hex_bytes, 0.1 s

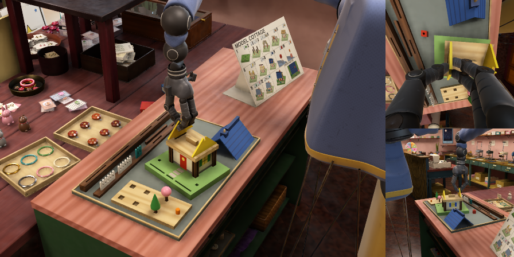R -42 930 1391, 4 100 -3, 71 -5 -70, 0, tips 0 -11 176, 15 12 177, -15 11 178. Camera 1107, 0 57 82, 100 0 0

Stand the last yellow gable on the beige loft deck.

8027FB81D7EA8007F2FF2800800800800800800800800800
